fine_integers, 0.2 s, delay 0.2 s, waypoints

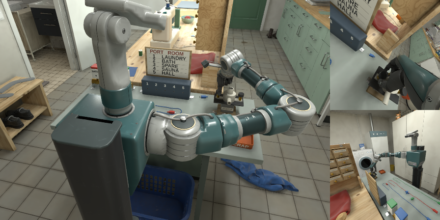R 592 -269 1007, 0 0 -100, 100 8 0, 13, tips 18 28 124, 15 68 125, 7 43 70, -9 40 62, -21 39 55. Base. Camera -380 -223 1558, 80 18 -58, 22 -97 0
59234,-26938,100698,-21278,-23043,-21,1305,1774,2778,12432,1500,6823,12478,661,4344,6962,-935,3970,6206,-2095,3917,5532,0,0,0

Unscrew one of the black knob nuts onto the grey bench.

59256,-26883,100765,-28863,-12241,20,1154,1514,3148,12338,1548,6614,12447,661,4344,7362,-1035,4070,6556,-2095,3917,5883,-58,40,-3
